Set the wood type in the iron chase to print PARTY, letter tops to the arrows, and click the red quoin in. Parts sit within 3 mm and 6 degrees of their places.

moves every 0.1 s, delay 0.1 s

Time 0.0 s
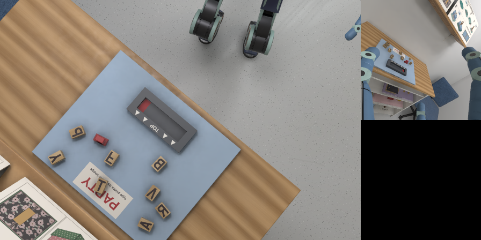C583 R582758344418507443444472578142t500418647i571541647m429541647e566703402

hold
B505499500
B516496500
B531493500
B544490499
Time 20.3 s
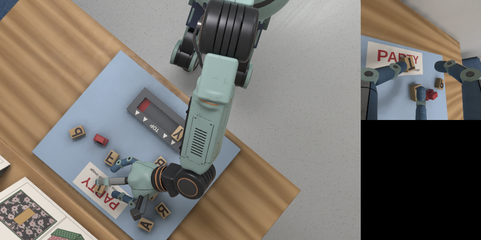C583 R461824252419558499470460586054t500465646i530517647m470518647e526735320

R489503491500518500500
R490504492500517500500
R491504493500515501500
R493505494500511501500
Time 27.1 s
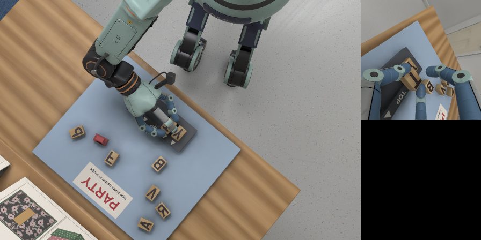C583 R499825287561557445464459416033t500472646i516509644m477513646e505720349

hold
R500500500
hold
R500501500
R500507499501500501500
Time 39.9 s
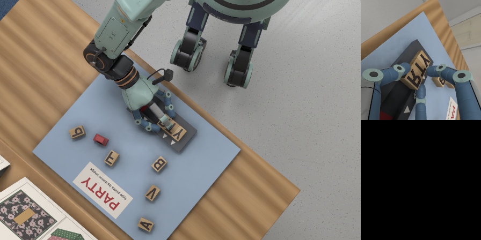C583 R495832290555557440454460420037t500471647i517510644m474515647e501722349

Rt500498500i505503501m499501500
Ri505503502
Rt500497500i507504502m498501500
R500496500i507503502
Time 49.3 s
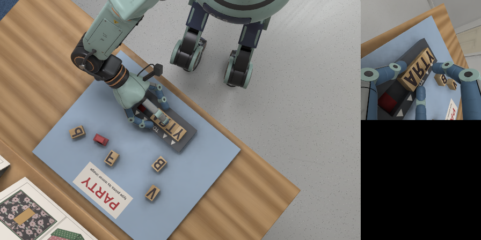C583 R491830294561560447464461415053t500463647i527516645m470517646e500722350

R479484497500505500500i502501501
R468486496500508500500
R460491495499510500500
R455494495499512500500
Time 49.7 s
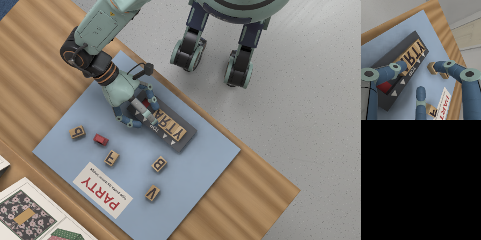C583 R480823292555560442457461419054t500464647i530517647m470518646e498722353

R454498494499512500500
R454500494499512500500
R453503494500512500500
R454505495500512501500
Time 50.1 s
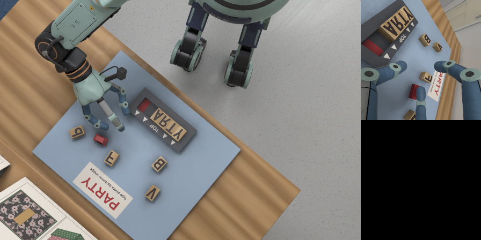C583 R459823289545559433443461428054t500465647i530517647m470518646e490727354

R458506495499511501500
R463507495499510501500
R471509496500508500500
R481510497500506500500
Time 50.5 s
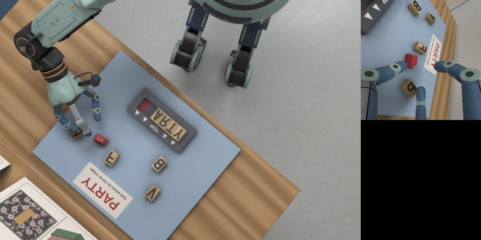C583 R442825287534559427433460437054t500465647i530517647m470518646e483733354

R490507499
hold
R500500500
hold
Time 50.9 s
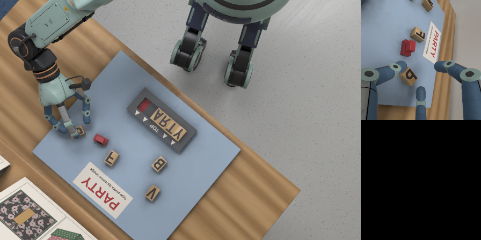C583 R438828287531559425431460440054t500465647i530517647m470518646e482734354

R500501499
R500506495
R500511491i499500500
R500513491t500504499i495497499m505497499
R500511495t500505500i496497500m504498500
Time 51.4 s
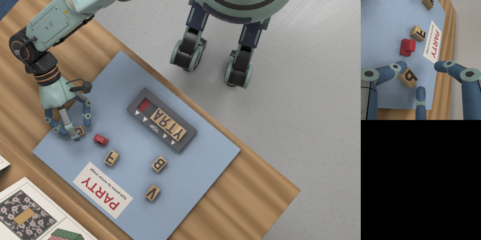C583 R438830284531559425431460440054t500465647i530517647m470518646e481736352

R500509498t500505500i496497500m504498500
R500506499t500504500i496498500m503498500
R500503500t500505500i496498500m503498500
R500501500m503498500
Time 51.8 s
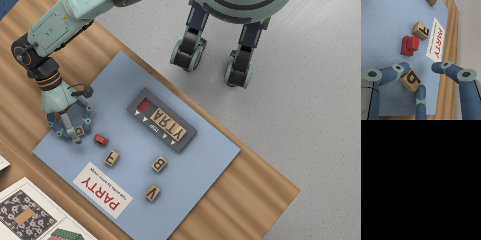C583 R438834283531559425431460440042t500471646i524514646m474515646e479739351

Rt500501500m501499500
R500499500500501500500t500503498i495497498m506496498
R501494500500502500500t500505498i493496497m508495497
R503488501500504500500m507495497
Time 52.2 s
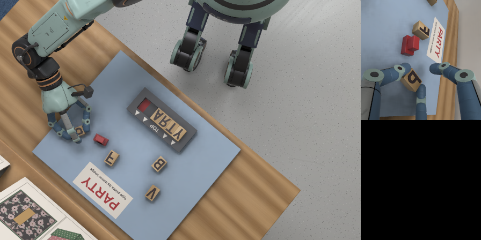C583 R438834283530559425430460441037t500472646i520512646m476515646e480738351

R505485502500507500500t500507498i495497498m506494497
R507485502500510500500m505493498
R505491502500507500500
R502497501
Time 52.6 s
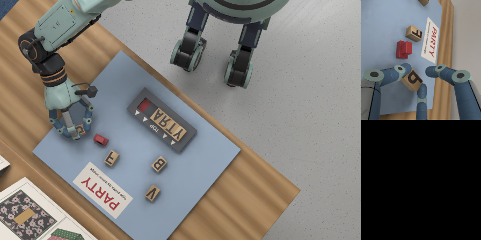C583 R440828284521559422424460449031t500473646i515508643m478515646e486730353

hold
hold
R505495501500508500500
R511490503500516500500m505491497
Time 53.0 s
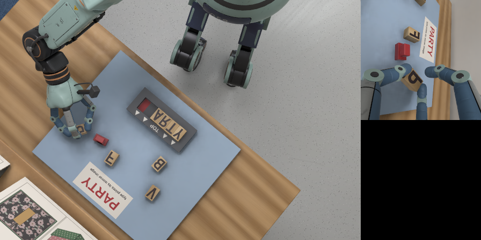C583 R440828284520559422423460450031t500473646i514508643m478515646e488729353

R514489504500518500500
R513492504500518500500
R511494503500518500500
R512495503500518500500
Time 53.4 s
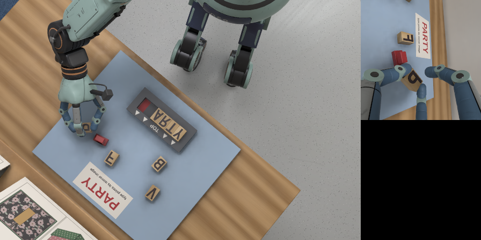C583 R445824285498559419413460473031t500473646i514508643m477515646e500719355

R513495504500519500500
R513496504500518500500
R512496503500518500500
R511497503500518500500
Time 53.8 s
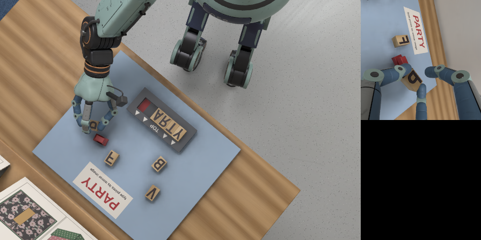C583 R449822287476559423408460498031t500473646i514508643m477515646e511713357

R512497503500518500500
R512497503500519500500
R512498503500519500500
R512498503500519500500
